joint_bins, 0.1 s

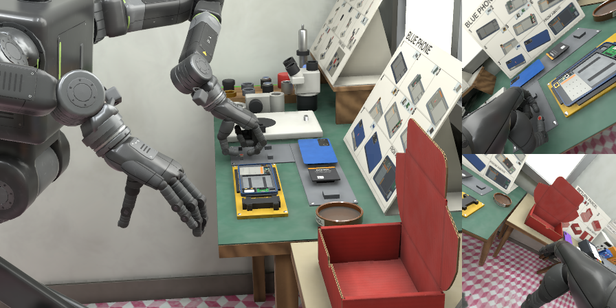R joints 40 110 -43 134 -112 42 -133, 375 -391 868, 0 0 -100, 100 0 0, 96, tips 15 -12 123, 21 106 124, 4 106 125, -13 107 122, -28 104 102. L joints 101 46 -120 134 35 -80 111, 414 171 759, 0 0 -100, -98 -19 0, 8, tips 18 -31 106, 18 -63 108, 6 -43 74, -10 -40 66, -21 -39 60. Torso joints 193. Base. Camera 649 -1332 1329, -16 92 -35, 99 15 -5

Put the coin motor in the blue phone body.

128 128 128 128 128 128 128 255 128 128 128 128 128 128 128 128 128 128 128 128 128 128 128 128 128 128 128 128 128 128 1 128 127 128 128 129 128 128 128 128 128 128 128 128 128 128 128 128 128 128
